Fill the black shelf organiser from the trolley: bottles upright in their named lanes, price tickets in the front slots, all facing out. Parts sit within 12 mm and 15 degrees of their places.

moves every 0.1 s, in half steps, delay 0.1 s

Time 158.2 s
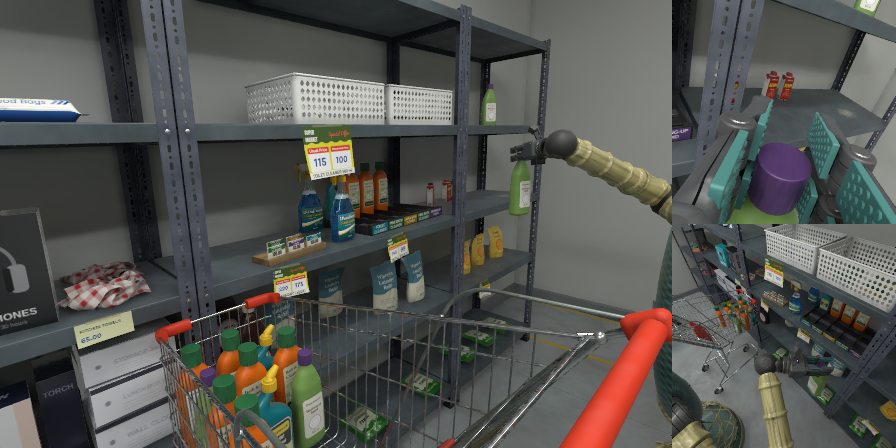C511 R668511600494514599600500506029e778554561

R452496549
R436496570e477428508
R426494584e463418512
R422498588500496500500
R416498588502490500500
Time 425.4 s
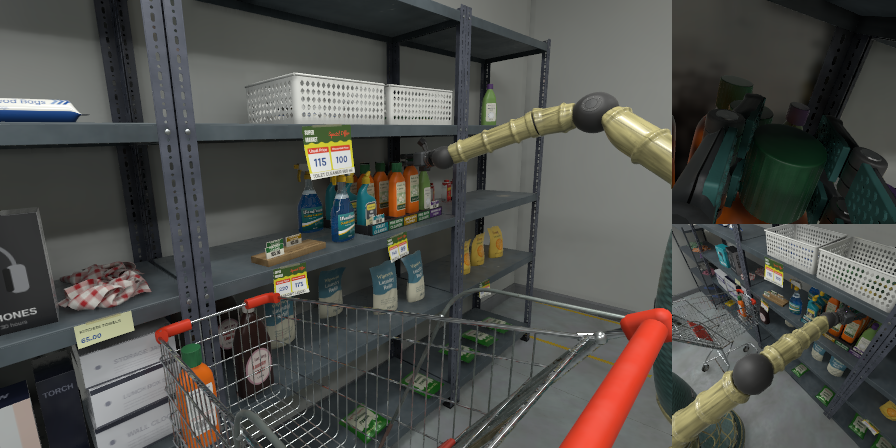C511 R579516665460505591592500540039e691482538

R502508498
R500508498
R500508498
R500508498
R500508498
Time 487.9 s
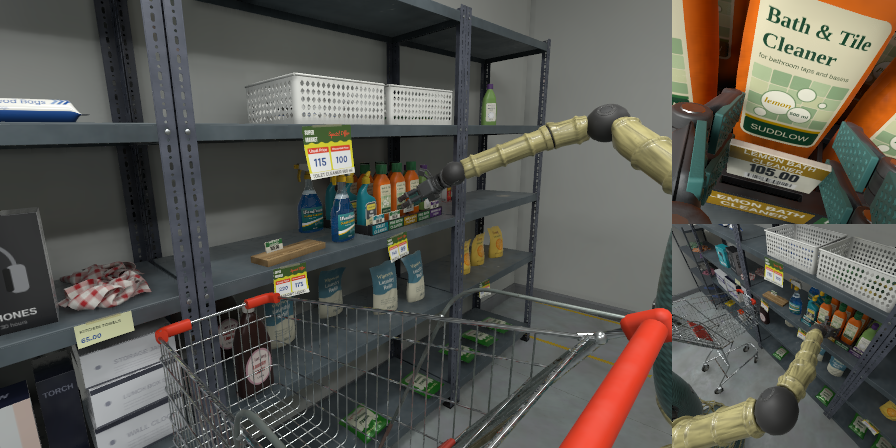C511 R573556636438550561570500571065e714489555

hold
hold
R498500498
R498500496
R498500496
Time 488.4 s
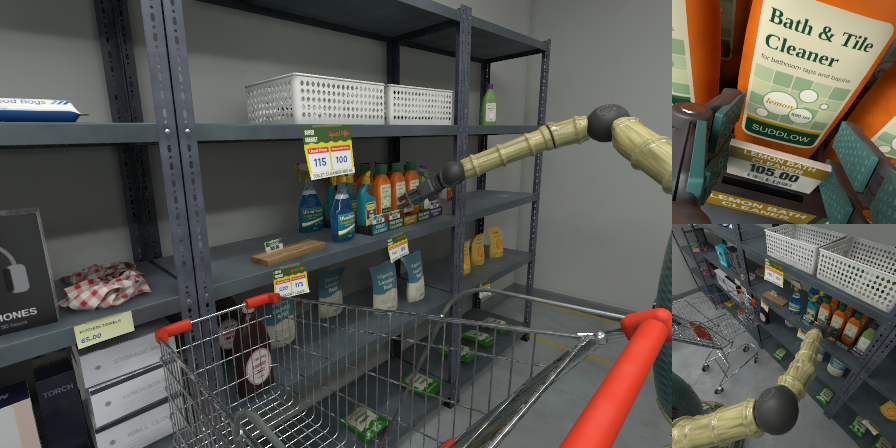C511 R573556635438550561570500571065e713489556

hold
hold
R498500498
R498504498
R500508500
R500510500
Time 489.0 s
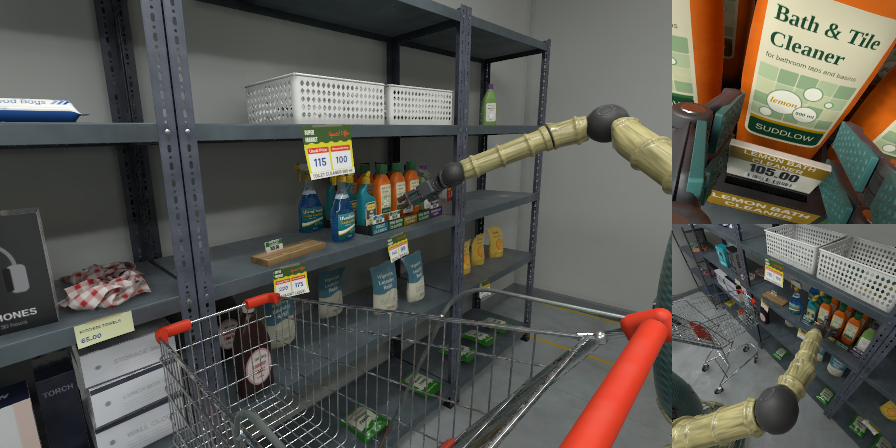C511 R572556635438550561570500571065e713489556

R500510500
R500510498
R500510498
R500510498
R500516500500500498500
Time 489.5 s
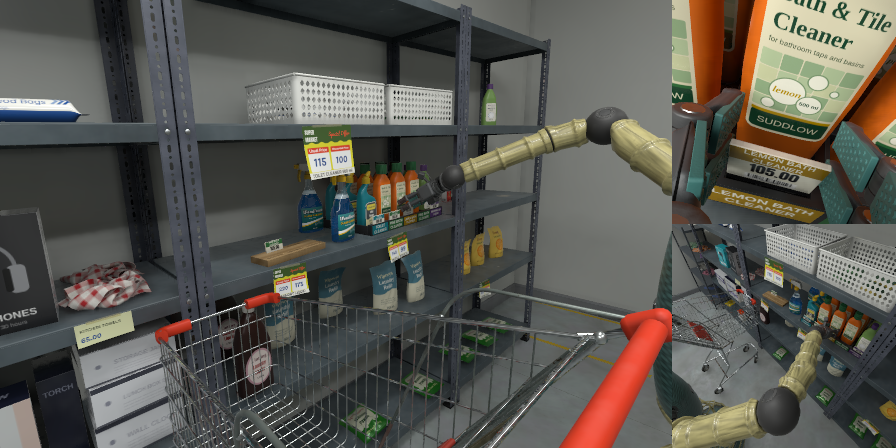C511 R572559635438549561570500571065e713491557

R500520500
R498500500500500500500
hold
hold
hold
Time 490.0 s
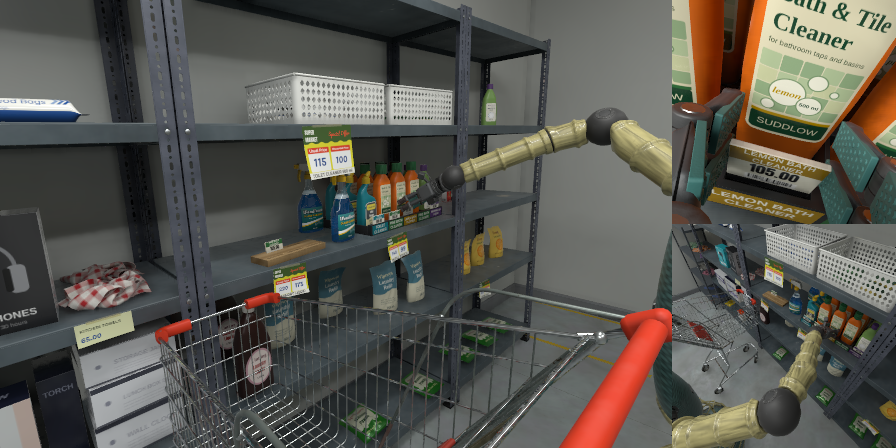C511 R572559635438549561570500571065e713492557

hold
R500502500
R500504500
R500506500
hold
hold
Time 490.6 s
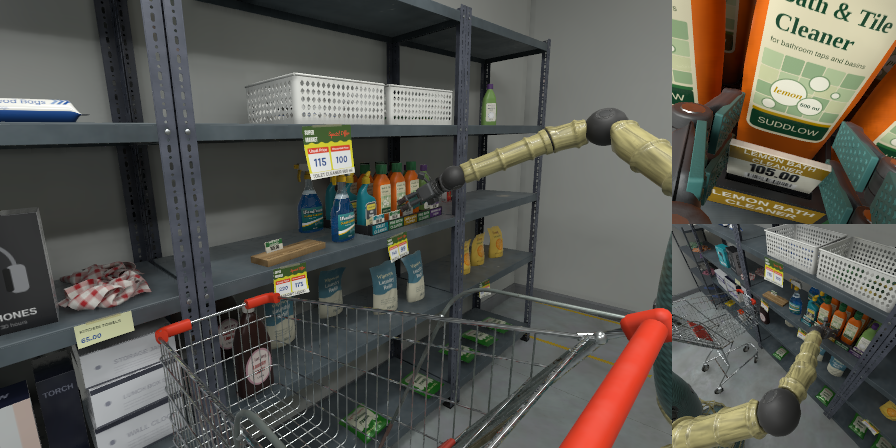C511 R572559635438549561570500571065e714492557

hold
R500508500
hold
R498508502
R500508502
hold
R502508502
hold
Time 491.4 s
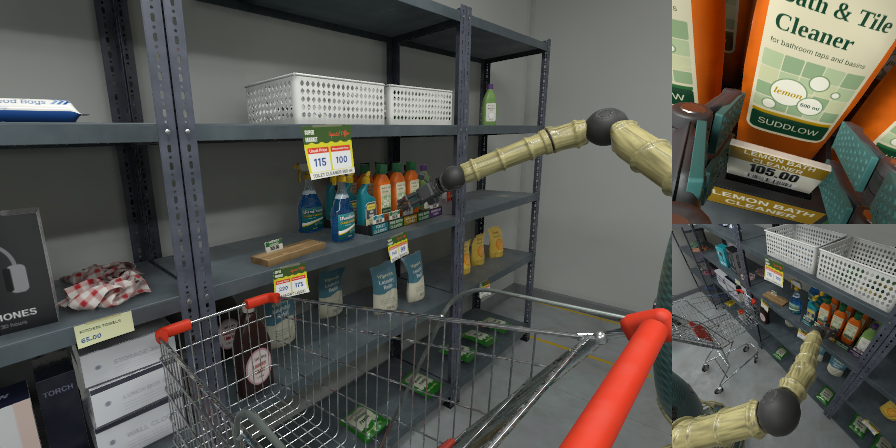C511 R572559635438548561570500571065e714492557

R502508500
R500508498
hold
R498508498
R496508498
R494508499
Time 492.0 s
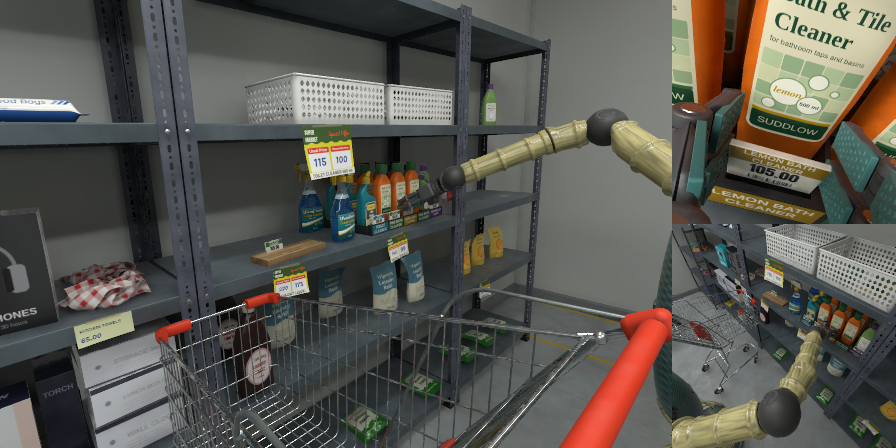C511 R572559635438548561570500571065e714492557

hold
R494506501
R494508503
R494508505
R496508504
